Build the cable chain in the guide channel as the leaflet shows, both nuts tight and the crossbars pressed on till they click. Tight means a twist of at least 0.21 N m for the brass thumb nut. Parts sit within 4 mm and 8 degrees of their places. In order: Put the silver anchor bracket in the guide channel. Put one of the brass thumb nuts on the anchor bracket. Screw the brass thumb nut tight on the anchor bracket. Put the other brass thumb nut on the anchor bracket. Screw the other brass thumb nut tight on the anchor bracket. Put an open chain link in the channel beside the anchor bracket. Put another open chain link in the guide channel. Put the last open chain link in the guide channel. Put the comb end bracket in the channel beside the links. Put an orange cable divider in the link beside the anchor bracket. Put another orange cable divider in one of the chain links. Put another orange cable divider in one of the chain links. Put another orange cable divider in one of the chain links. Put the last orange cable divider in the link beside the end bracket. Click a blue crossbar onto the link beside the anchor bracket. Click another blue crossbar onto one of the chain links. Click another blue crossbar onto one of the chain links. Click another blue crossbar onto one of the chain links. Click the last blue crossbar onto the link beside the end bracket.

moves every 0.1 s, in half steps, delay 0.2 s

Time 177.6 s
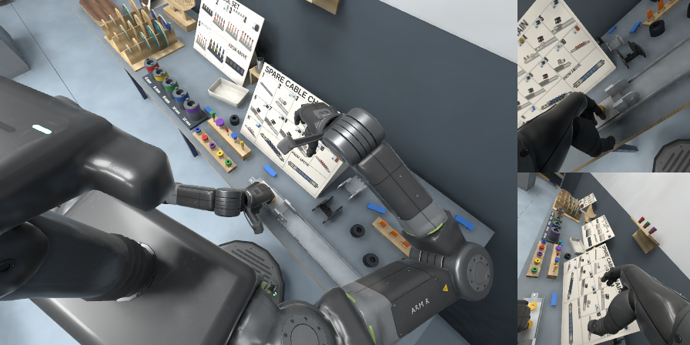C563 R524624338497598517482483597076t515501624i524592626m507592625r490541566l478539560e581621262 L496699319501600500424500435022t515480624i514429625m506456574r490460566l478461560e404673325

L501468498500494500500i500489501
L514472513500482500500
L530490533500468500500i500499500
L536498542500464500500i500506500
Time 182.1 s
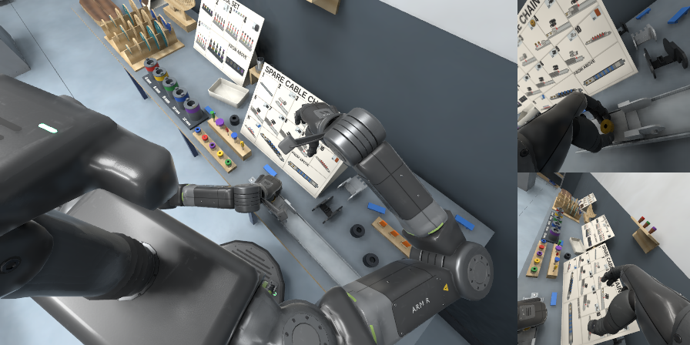C563 R524624338497598517482483597076t515501624i524592626m507592625r490541566l478539560e581621262 L504699327500600500445500417022t515473625i524436626m506437626r490460566l479461560e415675321

L498498499502534499500t502476492m500509495
L498498499500538500500t502476492i497515496r500500497l501500497
L498498499500538500500t501474490i497517494m499510495r500500497
L499498498499540498500t500472489i497519493m499511495r500500497l501499498
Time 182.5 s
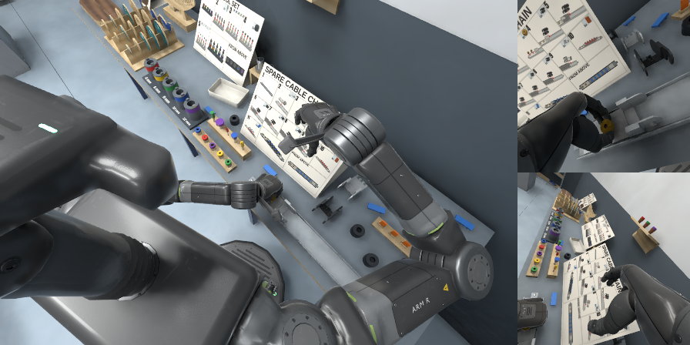C563 R524624338497598517482483597076t515501624i524592626m507592625r490541566l478539560e581621262 L504699327500600500429500429019t517471624i524437626m506438625r490460563l479461557e411673326

L499496498499538498500t499471488i497519493m500511495r500500497l500500498
L499496498500534500500r500500497l500500498
L499496498500530500500t498472489l500500498e488478530
L499496498500528500500
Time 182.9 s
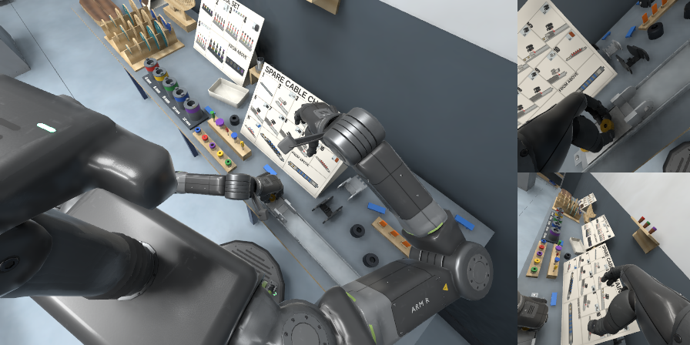C563 R524624338497598517482483597076t515501624i524592626m507592625r490541566l478539560e581621262 L503699327500600500413500450017t519470624i525438626m505438624r490460559l479460554e407670332

L499496498499530498500t496472489r500499498l500499498
L499496496499530498500
L499496496500530500500
L501496496500530500500t494472488r499498499l500499499
